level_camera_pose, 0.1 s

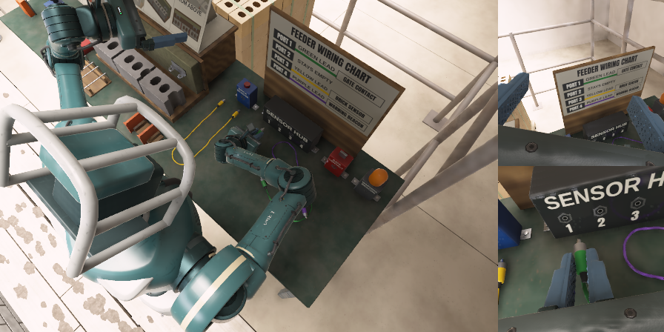R 36 994 567, 53 56 63, 77 0 -64, 14. L -165 479 568, 87 23 44, 38 27 -88, 110. Base. Camera 1071, 0 92 40, 100 0 0
R509749392553556563577500436014 L459620392587523544538527412110 B500500500

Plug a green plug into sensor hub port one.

R509753399555556562575501434000
